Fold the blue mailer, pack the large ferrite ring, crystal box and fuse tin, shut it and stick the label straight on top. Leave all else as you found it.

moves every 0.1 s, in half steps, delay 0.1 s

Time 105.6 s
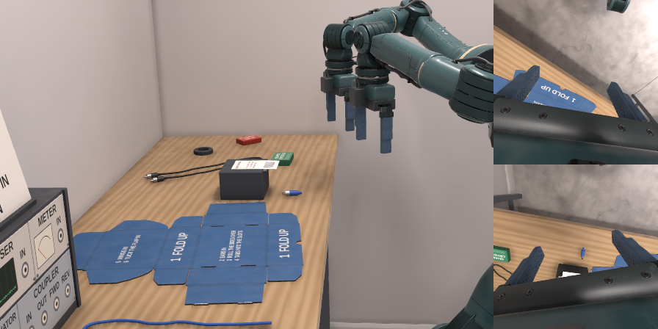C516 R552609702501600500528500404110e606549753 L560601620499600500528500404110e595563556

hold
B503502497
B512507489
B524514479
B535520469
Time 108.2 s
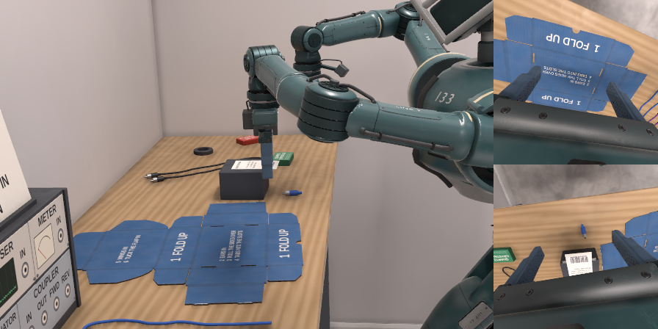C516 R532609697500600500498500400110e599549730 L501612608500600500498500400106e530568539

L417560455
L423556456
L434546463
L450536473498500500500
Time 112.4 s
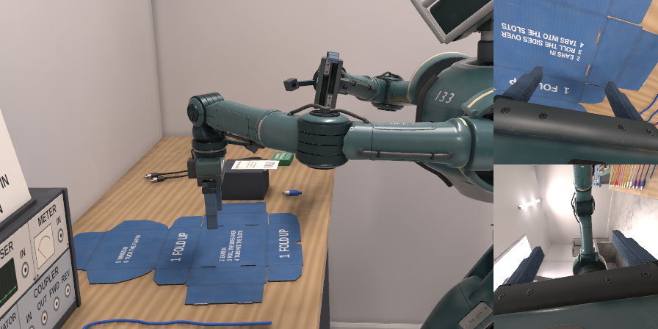C516 R543576620501503400469595502110e582597733 L478629595500600498498498400101e529576541

R545594475552458565500
R527596488553462561500e437488473
R510590501553466559500e441478472
R493580511553470557500e445476469
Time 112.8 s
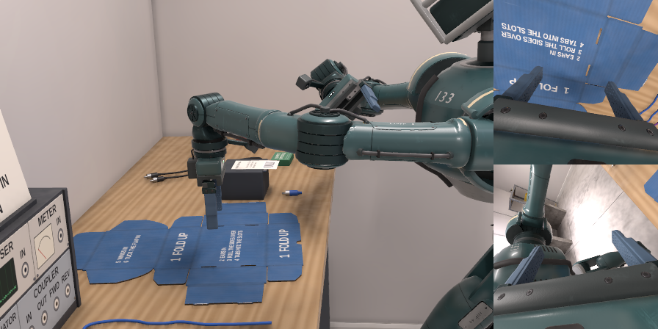C516 R551596615519547414425564518110e568596726 L478629595500600498498498400101e529576541

R480572517552474553500e447474467
R469560523550478549500e453472470
R462546528545480548500e462468473
R458534528543484544500
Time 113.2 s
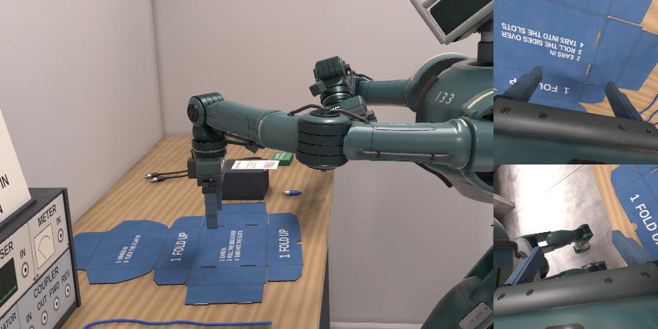C516 R546611619507581442404521517110e558590720 L478629595500600498498498400101e529576541

R458522528540488539500
R457512526535490535500
R461506524531492532500
R467500521526494527500
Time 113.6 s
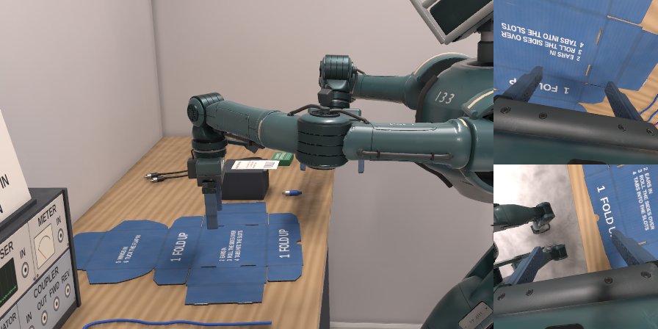C516 R537616625486593467401488509110e552584715 L478629595500600498498498400101e529576541

R470496516523496523500
R476496514519498518500
R483496510512498512500
R491496507507498507500
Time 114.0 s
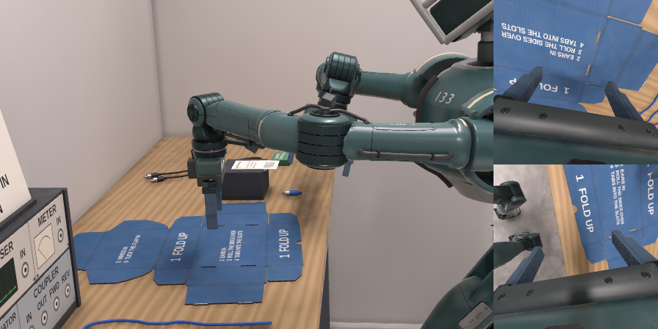C516 R531615629471594481404471502110e549581712 L478629595500600498498498400101e529576541

hold
hold
R500514500500502500488
R500530500500502500472e503510504
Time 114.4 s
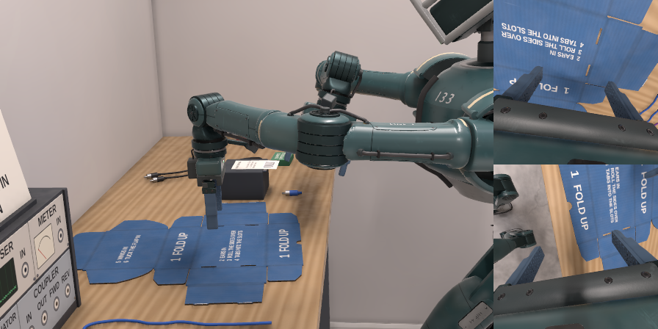C516 R530615629469594483405469501110e549581712 L478629595500600498498498400101e529576541

R500542500e505514505 Le500498500
R500544498498500500469
R500540498
R500534500
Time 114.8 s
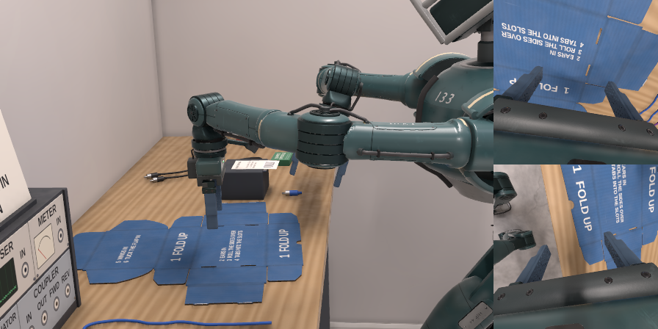C516 R530624629469594483405469502078e550585713 L478629595500600498498498400101e529576541

R500518500
R500506500
hold
hold
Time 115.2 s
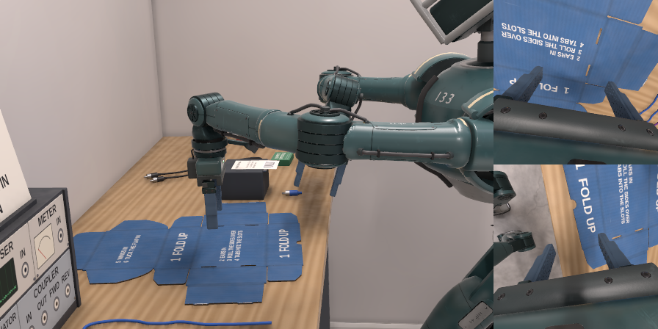C516 R530627629469594483405469502070e550587713 L478629595500600498498498400101e529576541

R509516495504502501497 L481518511501498506500
R518534487507502505500 L461538522502498512500
R522548483509502505494 L445552528500500516500
R526554482511504505491 L440558531501500518500
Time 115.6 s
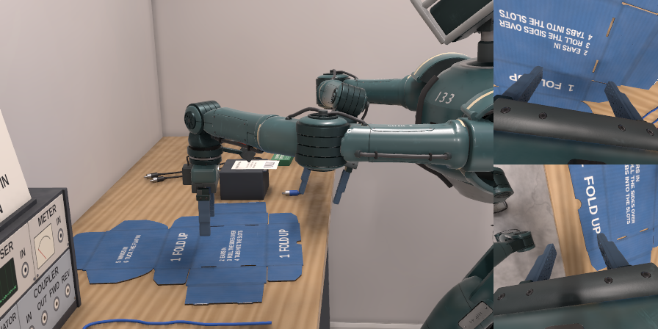C516 R533634627467594487406467502062e547590709 L471636599493600499499498400101e528579547

R526550482509504505500 L445558528501500518500
R520540485507502505500 L456552520500500516500
R513522492 L472544514500500512500
R504506497502500500500 L483540508
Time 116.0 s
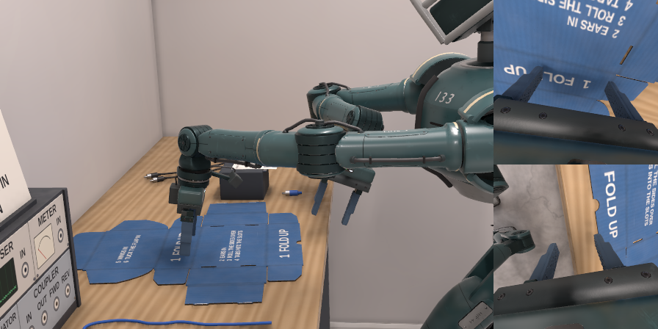C516 R538642624464593493407464502058e543595702 L461647604482598498499498400101e529586557

L491534505501500504500
L494524503501500504500
L504524497498500500500
L513524492497500496500
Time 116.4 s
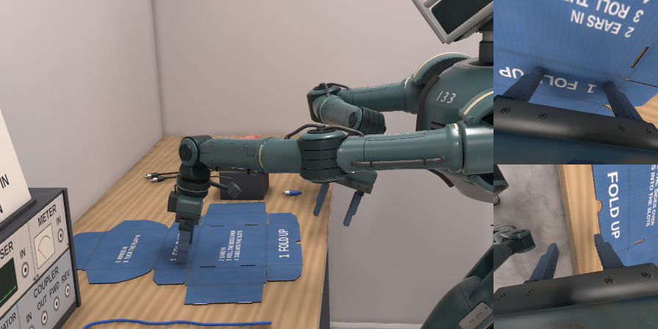C516 R538642624464593493407464501058e542594701 L460650605479598500499499400100e529588558

R498502500 L527526488499500490500
L540526482498500486500
L548526481498500484500
L552526480498500484500
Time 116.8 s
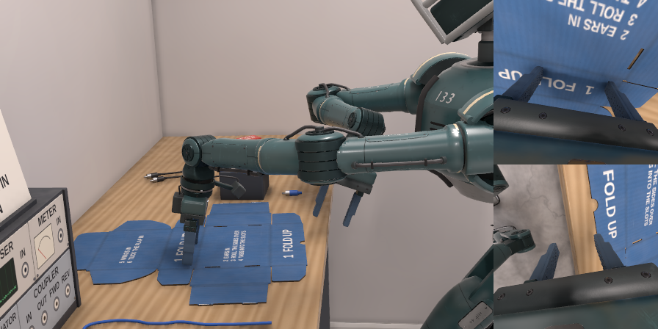C516 R538642624464593493407464502058e542595701 L465650603484599500499500400101e528587552

L553526478497500482500
L551526478497500482500
L548526479497500482500
L546526481497500482500
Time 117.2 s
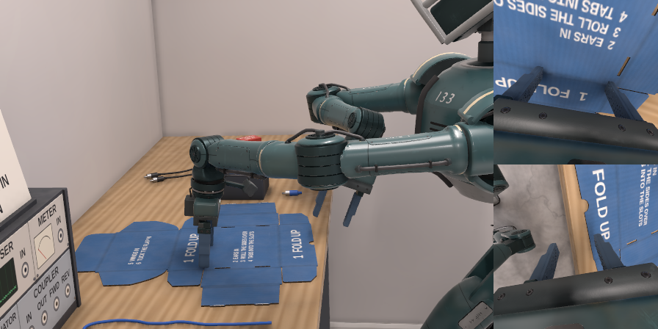C516 R538642624464593493407464502058e542595701 L474650599492600500499500400101e528587544

L542526484498500484500
L535524487496502488500
L525524490
hold
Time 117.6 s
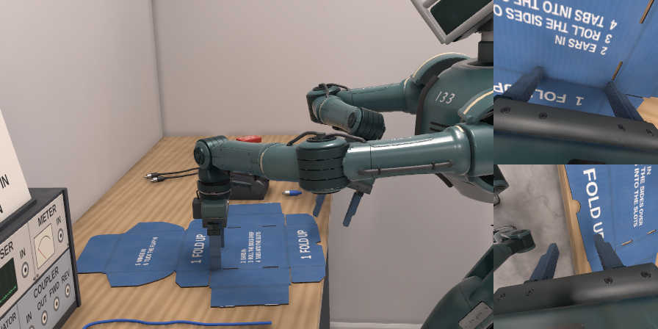C516 R538642624464593493407464502058e542595701 L479650597498600500499500400101e529587541

L511524494497500494500
L511524494
R500500502
R501498508 L519524491
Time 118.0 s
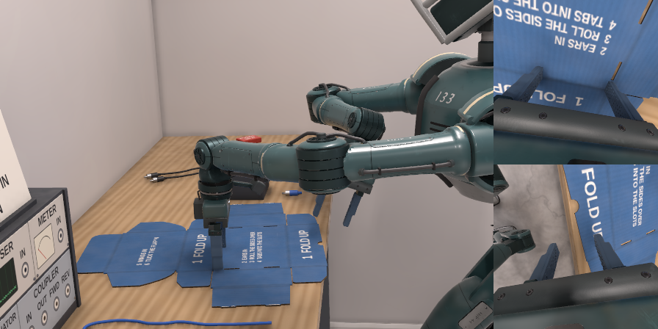C516 R538642624464593493407464501058e543595701 L479650597498600500499500400101e529587541

R500498514500498500500 L529524488
R500498512 L538524484
R499500504500498500500 L542524482
L546524481
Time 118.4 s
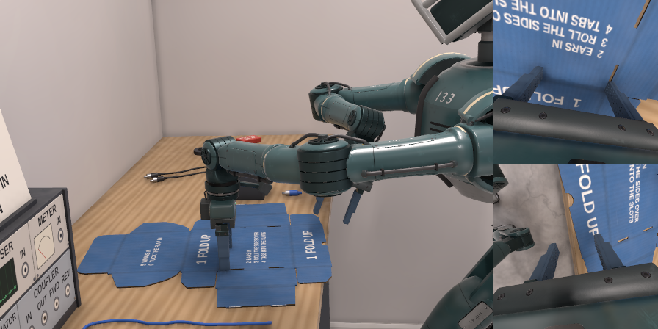C516 R538642626464593493407464500058e544594704 L484650595498600500499500400100e529586535

L548522479
L549522479
L546522481
L540522484
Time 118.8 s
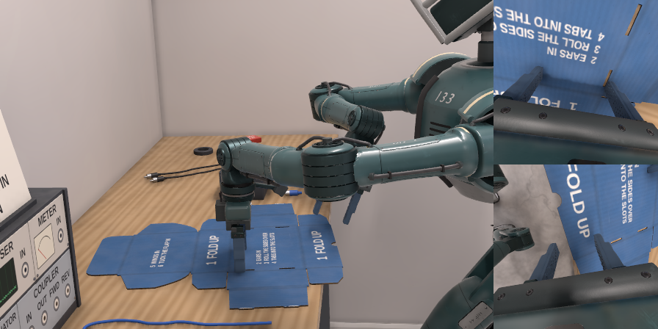C516 R538642626464593493407464500058e544594704 L492650592498600500500500400101e531586528

L534522485
L525522488
hold
hold
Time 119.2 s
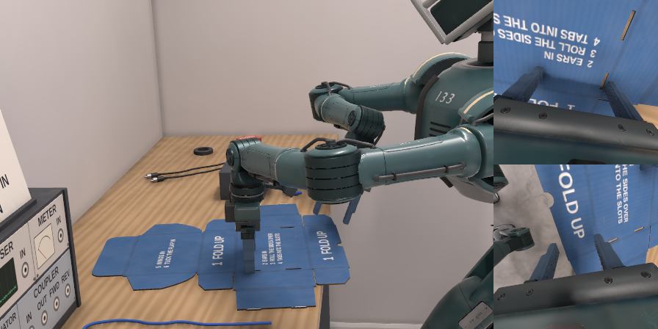C516 R538642626464593493407464500058e544594704 L495650591498600500499500400101e531586526

hold
R496536503499498510500 L508524497
R492566503501496518500 L502524500499502496500
R478552503500498512500 L502524502
R464520501
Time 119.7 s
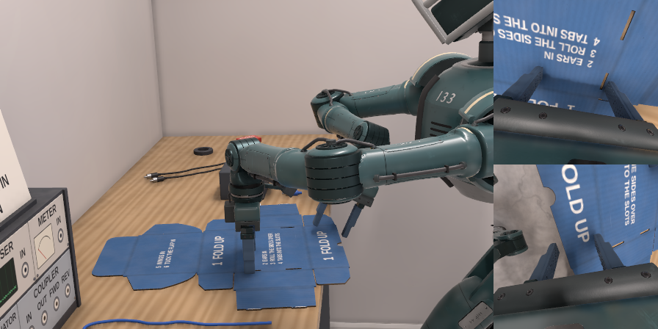C516 R536651626456590492410456499058e546600705 L495650591499600500499500400101e531586526

R472500500500500500500
R488488500
R488474500e494476499
R484462500500500502497
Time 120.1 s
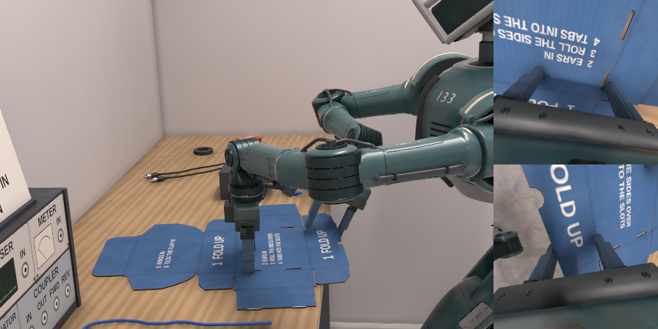C516 R533649627457590492410457498059e546597706 L495650591499600500500500400101e531586526

R475452497496498501500
R467446497492498501496
R453448499488498502500
R443456498486496502497
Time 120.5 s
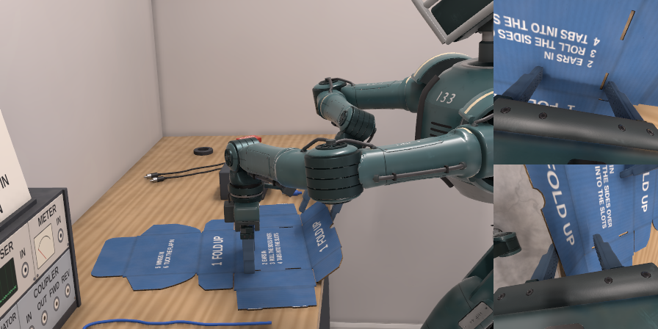C516 R528639626457589487410457498055e547591709 L494650591499600500500500400101e531586526

R437470499488494500500
R437484499488494498497
R439500501487494496500
R443514500487496496500
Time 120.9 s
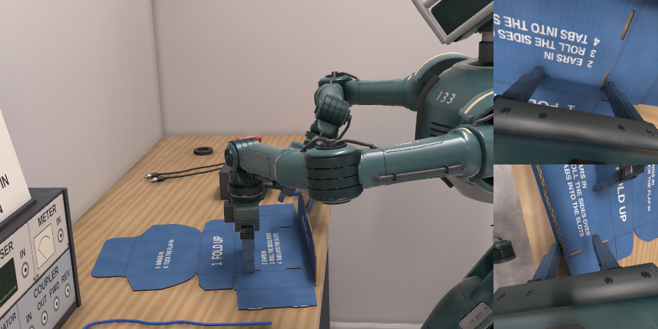C516 R516635626460589477409459498051e551590713 L494650591499600500501500400101e531586526

R448530501493498495500
R452540501497498494497
R466544501501500492500
R474542502501502492500
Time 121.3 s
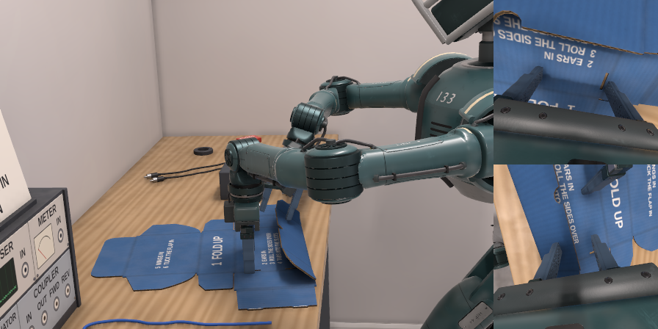C516 R508640626466590473407464498049e550593712 L494650591498600500501500400101e531586526

R476542501
R482536503502500500497
R494520503502500498500
R507504503501502492490
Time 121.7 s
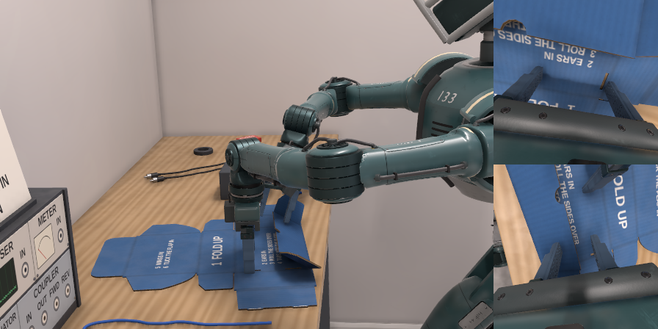C516 R507641626470592473405469498047e550593711 L494650591499600500501500400101e531586526

R523498503500502488500
R533496501500500486485e500486502
R544508500501500478500e500492502
R549520501500500472481
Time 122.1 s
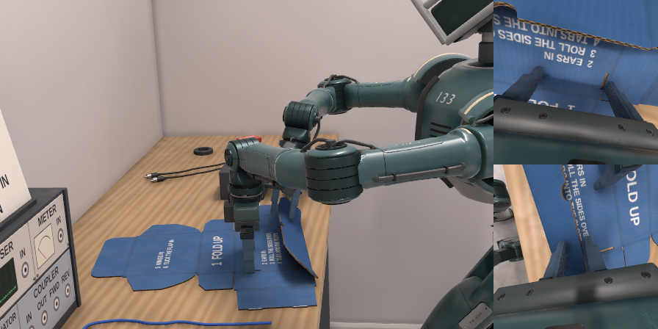C516 R514640626482595474402481499025e550591712 L494650591499600500501500400101e531586526

R549528501502498469500
R545538502502500469490 L502522500
R522534501501502482493 L502506500
R510514499499500494489 L506486497502504498484
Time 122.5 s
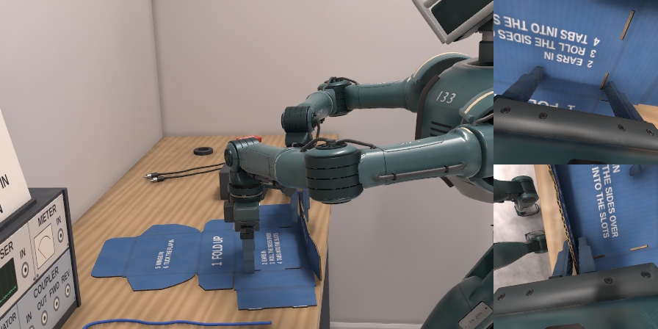C516 R523645626500597474400500499007e550594711 L494650591499600500500500400101e531586526

L514458486510500499500
L519440475516494500500
L513460480512496500500
hold
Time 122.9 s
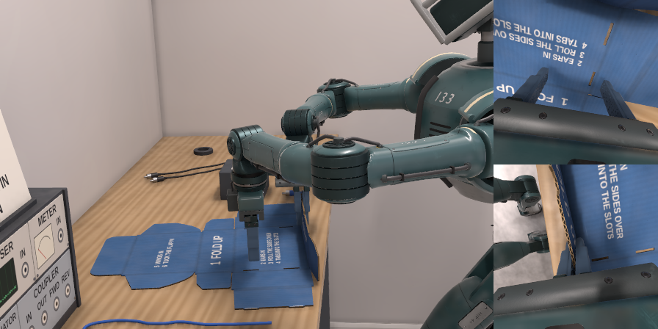C516 R523645626500597474400500498003e550594711 L497641588499600508502508400085e534583517

L500500502502500500500
hold
hold
hold
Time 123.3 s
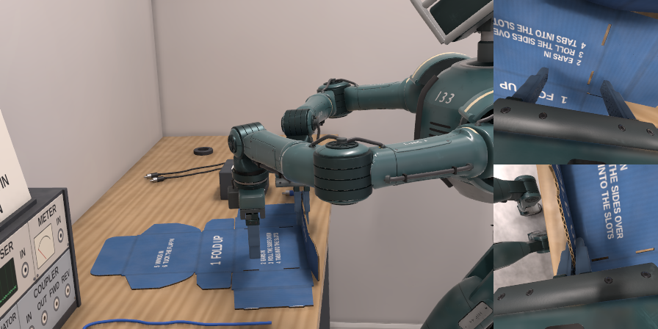C516 R523645626500597474400500498003e550594711 L497641588500600509502509400085e534583517

hold
hold
L500504500
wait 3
L475484467511500494495
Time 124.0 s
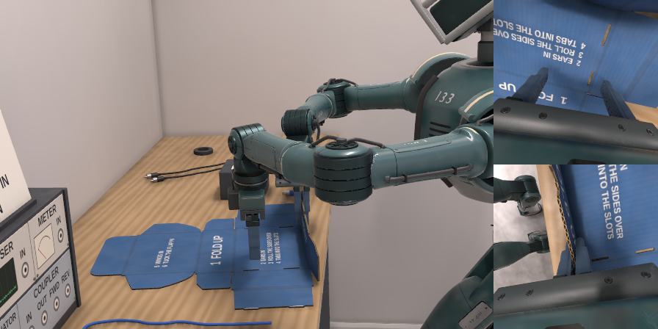C516 R523645626500597474400500498003e550594711 L497641588500600509502509400085e534583517

L448470435523502489489
R500496500494500501500 L436464418527504488500
R501490504488500500500 L436464422527504488497
R501488504484500498500 L444468431525502490500
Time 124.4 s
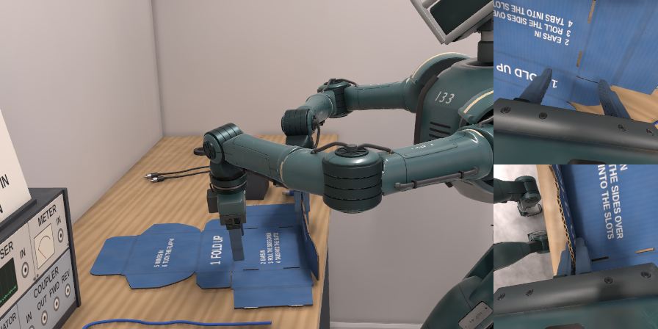C516 R523645626500596471400499498003e552594713 L486635574507597524502524403071e538584509

R499488504482500499500 L454480446523502493500
R499488504486500500500 L472518474520502495500
R501492504490500501500 L488554504516500498500
R500496500494500499500 L496550531
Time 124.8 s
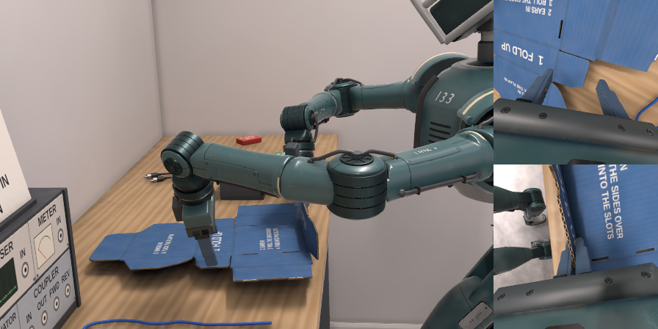C516 R523642628500592461400499498003e556595717 L478635565513591540502540408071e538589509

R500500500498500498500 L497524549502500502500
R500506498506500499500 L499506547
R501512496514500500500 L499500533
R499514494516500500500 L500494530496500501500
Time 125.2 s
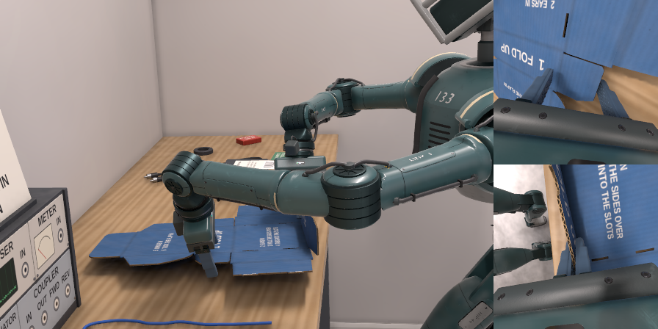C516 R523643628501593463400500498003e554594716 L478640574513590542502542409071e536591514

R499512494514498502500 L501490536492500499500
R501510494510498501500 L500486542486500500500
R501508496506498499500 L499486547480500499500
L499492553478500499500
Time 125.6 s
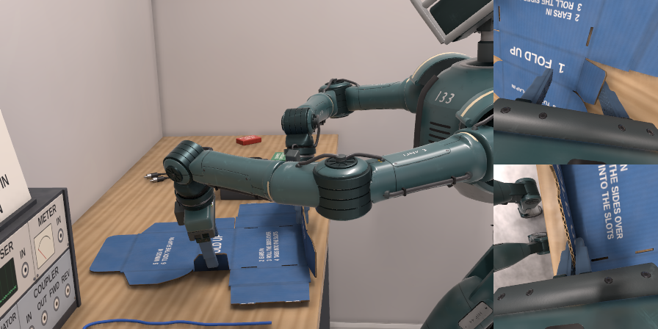C516 R523645626500596473400500499003e550594712 L478638582513593535502535406071e532587523

L498502555478500499500
R500500500500498500500 L497516551480500501500
L499526547482500501500
L499534538484500500500
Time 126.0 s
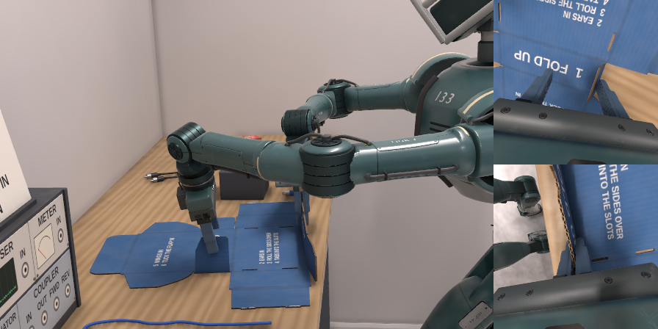C516 R523646626500597474400500499003e550594712 L477639593514597519502519402071e529585538

L500540530486500500500
L499538520490500499500
L499528510
L501516504
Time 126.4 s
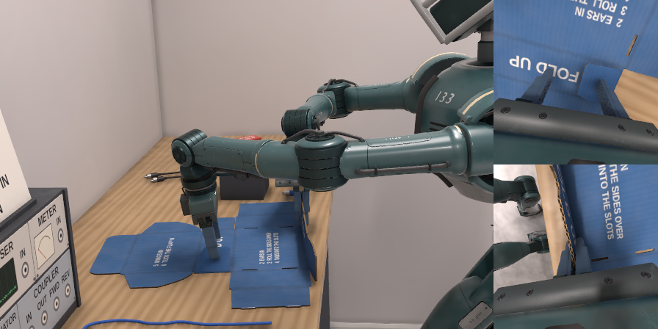C516 R523646627500597474400500499003e550594712 L477647599514599509502509400071e528588548

hold
L500504500500500500500
hold
hold
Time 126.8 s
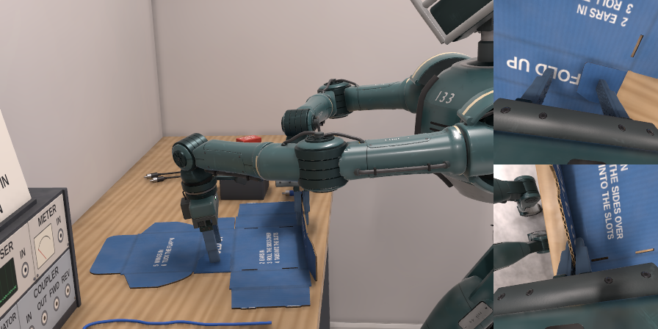C516 R523646626500597474400500499003e550594712 L477648599514599509502509400071e528588548

L502498500500498502500
L516474502493490511500
Re500502500 L536446499488480518500e502452441
L557434490492466515500e507442424
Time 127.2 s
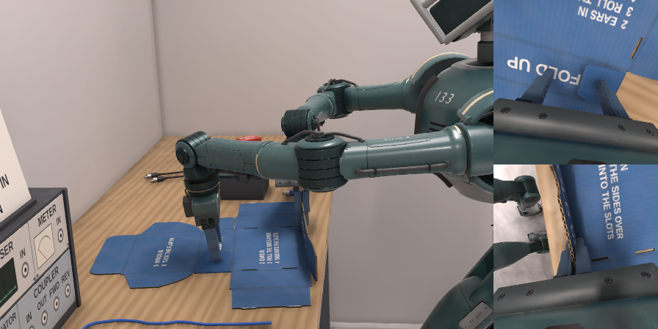C516 R523646626500597474400500499003e550594712 L480644600508600506507505400071e528583541

L574434477497452508500e514454415
L589440459504436501500e524464400
L603450441512424496500
L609468430515418490500
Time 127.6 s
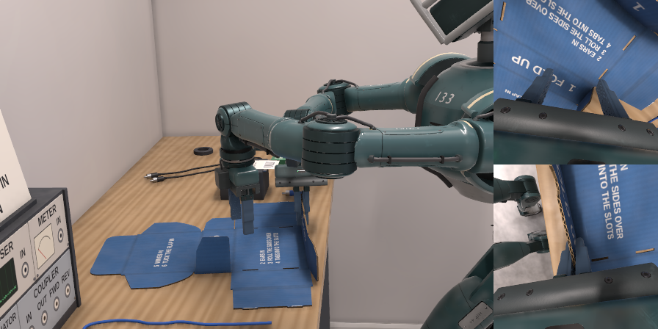C516 R523646626500597474400500498003e550594711 L497630593499600507546507411071e534574519

L609484428514414486500
L607494430514414484500
L610500434514414484500
L610516450512420484500e578510412
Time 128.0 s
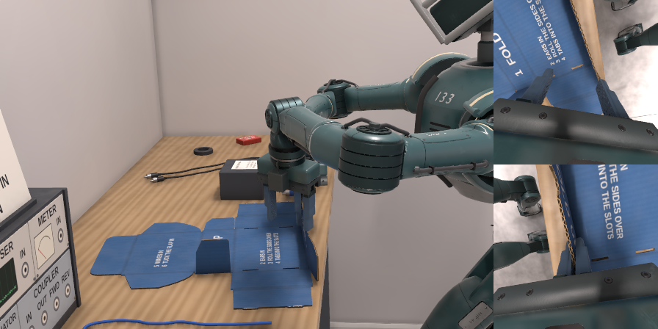C516 R523646626500597474400500498003e550594712 L521627578499598519590509457071e549575494

L607538471512430484500e566518438
L572570484508454487500e541530464
L529594488505476491489
L480572489501490496500
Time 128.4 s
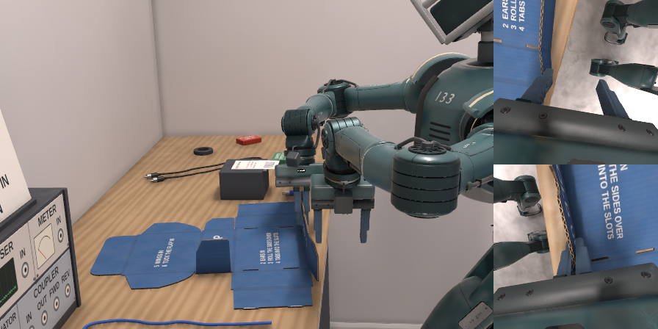C516 R523645626500597474400500498003e550594712 L540638572499597526600501500070e559581484

L446530488500498498490
L432506502500500500500
L432500520
L445498538
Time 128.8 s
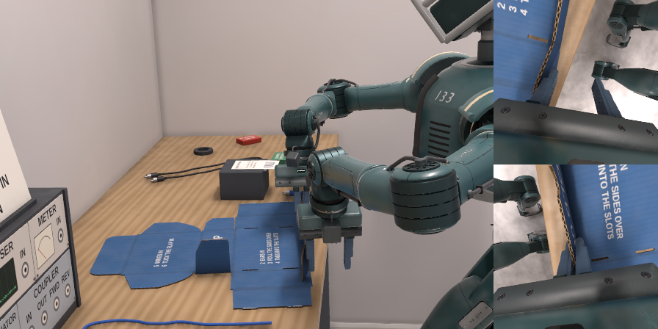C516 R523646626500597474400500499003e550594712 L528645571500596526600500503055e555583488

L457498551500500500492
L474498558e452494549
L491500562500500502486
L502500554
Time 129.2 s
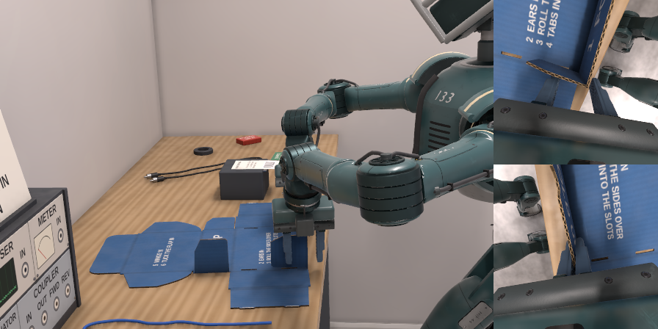C516 R523646627500597474400500499003e550594712 L521645582500597526600499503043e544583499

L508500543500500500479
L508502529
L507504519500500500475
L505502509
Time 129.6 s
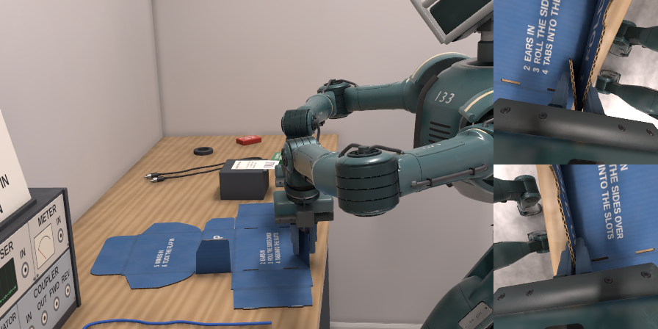C516 R523646627500597474400500498003e550594712 L522645591500597526600500503015e540583505

L505502503
hold
hold
hold
